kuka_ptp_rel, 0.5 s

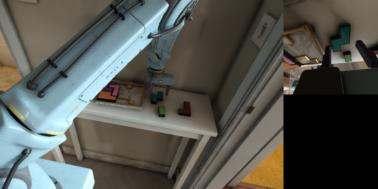R joints 43 53 31 94 -50 51 -11, 571 -225 894, 0 0 -100, 4 -100 0, 59. Torso joints 569. Camera -17 -231 1351, 77 7 -64, 16 -98 9

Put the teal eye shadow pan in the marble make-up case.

PTP_REL {A1 -0.08, A2 2.09, A3 -0.07, A4 -0.09, A5 -1.69, A6 -1.62, A7 2.06}
SET_torso({t1 -1.0})
